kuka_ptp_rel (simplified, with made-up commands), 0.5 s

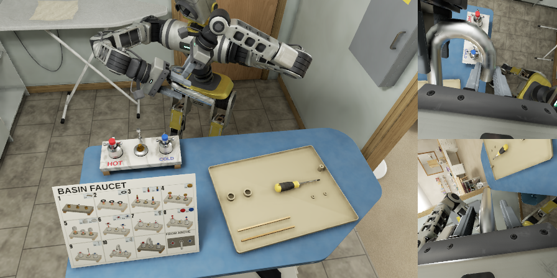R joints 102 10 -74 61 -37 79 34, 443 108 410, -35 79 -49, 20 -45 -87, 50. L joints 125 45 -78 110 -57 83 9, 354 76 409, 21 -45 -87, -91 -41 -1, 24. Torso joints 432. Base. Camera 1108 427 1040, -61 -20 -76, -36 93 5

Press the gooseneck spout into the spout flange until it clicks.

R: PTP_REL {A1 -0.02, A2 0.26, A3 -0.10, A4 0.65, A5 -0.15, A6 -0.66, A7 0.50}
R: GRIP(44.4)
L: GRIP(0.1)
